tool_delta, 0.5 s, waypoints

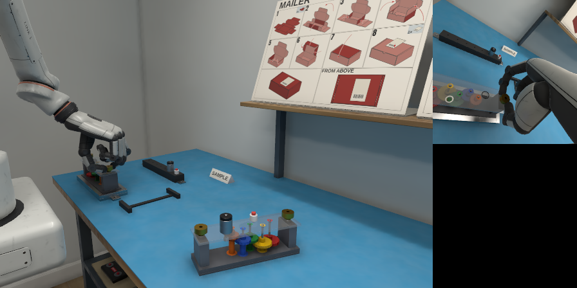R -315 287 875, 6 100 3, 95 -7 31, 0, tips 11 52 154, 38 80 156, 9 62 99, -14 58 89, -31 58 80. Base. Camera 361, 0 23 97, 100 1 0

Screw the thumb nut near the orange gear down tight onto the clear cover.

R501500501t514502497i489497497m500500500r500500500l501500500 B500500500
